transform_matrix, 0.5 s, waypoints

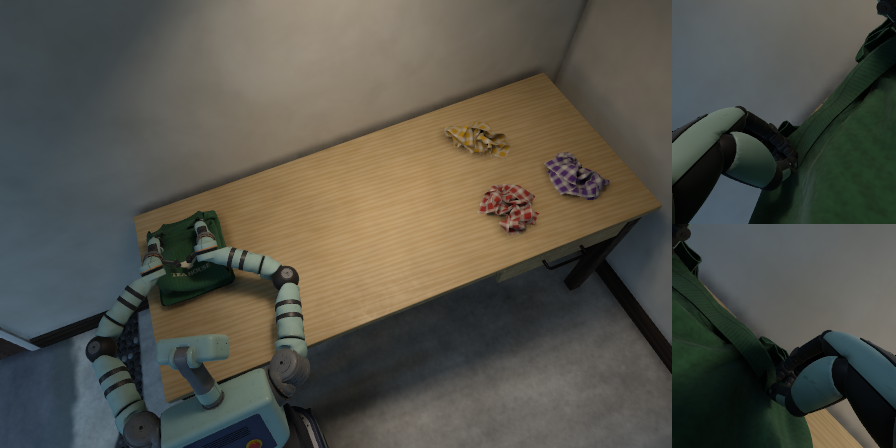R 811 -102 864, 44 -1 -90, 90 -3 44, 0, tips 14 35 102, 18 47 104, 4 49 104. L 817 66 864, 44 -1 -90, -90 3 -44, 0, tips 13 -38 101, 18 -46 103, 4 -47 103. Base. Camera -265 -349 2394, 50 -12 -86, -39 -92 -9
right matrix: 0.034 0.899 0.436 0.811 0.999 -0.031 -0.014 -0.102 0.000 0.436 -0.900 0.864; gripper: 0.000; thumb: 0.014 0.035 0.102; index: 0.018 0.047 0.104; middle: 0.004 0.049 0.104
left matrix: -0.033 -0.899 0.437 0.817 -0.999 0.032 -0.011 0.066 -0.004 -0.437 -0.899 0.864; gripper: 0.000; thumb: 0.013 -0.038 0.101; index: 0.018 -0.046 0.103; middle: 0.004 -0.047 0.103
base: 0.000 0.000 0.000

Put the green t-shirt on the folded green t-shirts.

right matrix: 0.033 0.867 0.497 0.865 0.999 -0.030 -0.015 -0.109 0.002 0.497 -0.868 0.863; gripper: 0.004; thumb: 0.013 0.031 0.104; index: 0.017 0.047 0.105; middle: 0.004 0.050 0.105
left matrix: -0.034 -0.864 0.502 0.872 -0.999 0.028 -0.018 0.069 0.002 -0.502 -0.865 0.862; gripper: 0.004; thumb: 0.013 -0.031 0.104; index: 0.018 -0.047 0.105; middle: 0.004 -0.049 0.104
